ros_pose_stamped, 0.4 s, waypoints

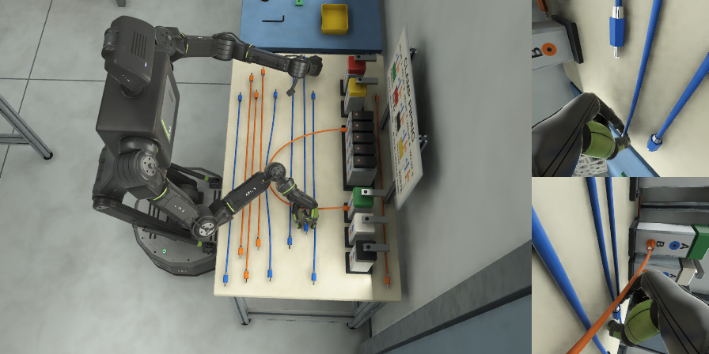R 543 -236 13, 4 -79 -62, 100 3 4, 17, tips 15 25 124, 15 70 126, 6 44 74, -10 40 66, -22 40 59. L 534 448 22, -29 79 -55, -90 -3 44, 0, tips 15 -37 125, 16 -56 126, 7 -44 68, -10 -40 60, -21 -40 54. Base. Camera 449 -786 1607, -3 42 -91, 100 4 -1
right_pose: {position: {x: 0.5432, y: -0.2357, z: 0.0128}, orientation: {x: 0.633, y: 0.639, z: -0.294, w: 0.325}}
right_gripper: {position: 0.0175}
right_thumb: {thumb_x: 0.0152, thumb_y: 0.0245, thumb_z: 0.1241}
right_index: {index_x: 0.0147, index_y: 0.0702, index_z: 0.1255}
right_middle: {middle_x: 0.0064, middle_y: 0.0438, middle_z: 0.0739}
right_ring: {ring_x: -0.0102, ring_y: 0.0403, ring_z: 0.0662}
right_little: {little_x: -0.0217, little_y: 0.0396, little_z: 0.0590}
left_pose: {position: {x: 0.5339, y: 0.4481, z: 0.0221}, orientation: {x: -0.558, y: 0.680, z: 0.449, w: 0.157}}
left_gripper: {position: 0.0000}
left_thumb: {thumb_x: 0.0147, thumb_y: -0.0375, thumb_z: 0.1246}
left_index: {index_x: 0.0159, index_y: -0.0565, index_z: 0.1258}
left_middle: {middle_x: 0.0066, middle_y: -0.0438, middle_z: 0.0676}
left_ring: {ring_x: -0.0097, ring_y: -0.0400, ring_z: 0.0600}
left_little: {little_x: -0.0212, little_y: -0.0396, little_z: 0.0543}
base: {forward: 0.0000, left: 0.0000, turn_left: 0.000}

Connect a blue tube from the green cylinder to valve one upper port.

right_pose: {position: {x: 0.5430, y: -0.2362, z: 0.0117}, orientation: {x: 0.633, y: 0.638, z: -0.293, w: 0.325}}
right_gripper: {position: 0.0161}
right_thumb: {thumb_x: 0.0197, thumb_y: 0.0259, thumb_z: 0.1247}
right_index: {index_x: 0.0144, index_y: 0.0699, index_z: 0.1256}
right_middle: {middle_x: 0.0061, middle_y: 0.0441, middle_z: 0.0734}
right_ring: {ring_x: -0.0103, ring_y: 0.0398, ring_z: 0.0659}
right_little: {little_x: -0.0210, little_y: 0.0397, little_z: 0.0586}
left_pose: {position: {x: 0.5343, y: 0.4472, z: 0.0229}, orientation: {x: -0.543, y: 0.686, z: 0.466, w: 0.133}}
left_gripper: {position: 0.0001}
left_thumb: {thumb_x: 0.0161, thumb_y: -0.0500, thumb_z: 0.1202}
left_index: {index_x: 0.0179, index_y: -0.0439, index_z: 0.1214}
left_middle: {middle_x: 0.0066, middle_y: -0.0438, middle_z: 0.0641}
left_ring: {ring_x: -0.0097, ring_y: -0.0412, ring_z: 0.0565}
left_little: {little_x: -0.0214, little_y: -0.0413, little_z: 0.0514}
base: {forward: -0.0001, left: 0.0000, turn_left: 0.000}
